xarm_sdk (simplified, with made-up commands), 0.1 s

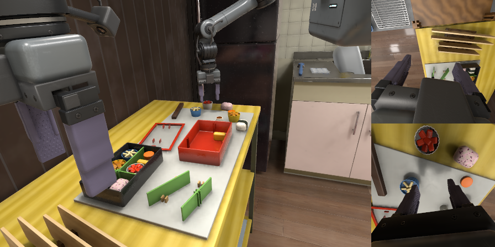R 399 -418 936, 0 0 -100, -95 -31 0, 61. L 420 420 1151, 0 0 -100, 90 -43 0, 94. Base. Camera 244 593 1279, 24 -88 -41, -97 -23 -8
right.set_servo_cartesian([398.7, -417.5, 935.7, 179.8, 0.3, -72.0])
right.set_gripper_position(555)
left.set_servo_cartesian([419.5, 419.9, 1150.8, -179.9, -0.1, 64.7])
left.set_gripper_position(850)
base.move(0.0, 0.0, 0.0)

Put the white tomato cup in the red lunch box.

right.set_servo_cartesian([410.3, -462.7, 935.8, 179.9, 0.3, -82.1])
left.set_servo_cartesian([419.7, 419.6, 1150.8, -179.9, -0.1, 64.7])
